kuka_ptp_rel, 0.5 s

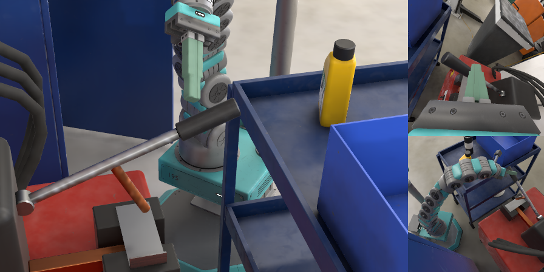R joints 23 5 -14 4 53 27 140, 619 280 366, 73 44 -53, 68 -57 47, 0. Torso joints 210. Camera 1367 717 929, -70 -39 -60, -50 87 3

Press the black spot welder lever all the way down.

PTP_REL {A1 -7.87, A2 3.97, A3 0.24, A4 -4.79, A5 -14.82, A6 2.36, A7 10.69}
